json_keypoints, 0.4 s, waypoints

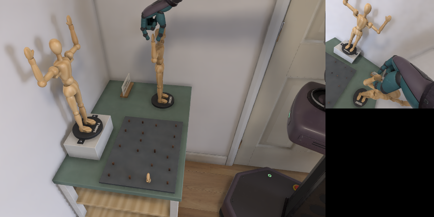R 672 139 400, 4 0 -100, 92 40 4, 12, tips 15 27 125, 15 66 125, 7 42 73, -10 41 65, -21 39 60. Camera 218 763 745, 41 -62 -67, -84 -55 -1
{"arm": {"points": [667.3, 139.0, 519.6, 657.8, 132.8, 399.1, 686.9, 145.3, 400.3], "thumb": [14.9, 27.4, 124.5], "index": [15.1, 65.9, 125.2], "middle": [6.7, 42.1, 72.7], "ring": [-9.5, 40.8, 64.9], "little": [-21.0, 39.0, 59.7]}}

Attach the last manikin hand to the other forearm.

{"arm": {"points": [667.7, 139.7, 541.9, 657.2, 134.1, 421.5, 686.3, 146.5, 422.5], "thumb": [14.9, 26.8, 123.8], "index": [15.1, 66.4, 125.0], "middle": [6.6, 42.6, 73.2], "ring": [-9.5, 39.8, 66.1], "little": [-21.5, 38.7, 59.5]}}
